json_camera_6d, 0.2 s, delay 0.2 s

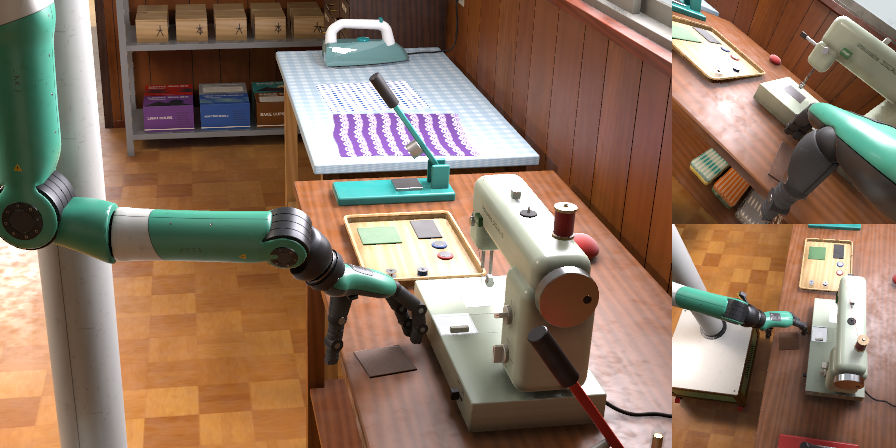R 58 189 1668, 10 89 44, 92 -26 31, 119, tips 21 -12 152, 30 128 154, 6 129 154. Camera 863, 1 -92 -40
{"arm": {"position": [0.058, 0.189, 1.668], "rotation": [-0.386, -0.371, 0.845, 0.917, -0.257, 0.306], "gripper": 0.119, "thumb": [0.021, -0.012, 0.152], "index": [0.030, 0.128, 0.154], "middle": [0.006, 0.129, 0.154]}}

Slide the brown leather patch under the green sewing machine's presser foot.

{"arm": {"position": [0.061, 0.196, 1.650], "rotation": [-0.379, -0.371, 0.848, 0.920, -0.254, 0.300], "gripper": 0.119, "thumb": [0.021, -0.012, 0.152], "index": [0.030, 0.128, 0.154], "middle": [0.006, 0.128, 0.154]}}
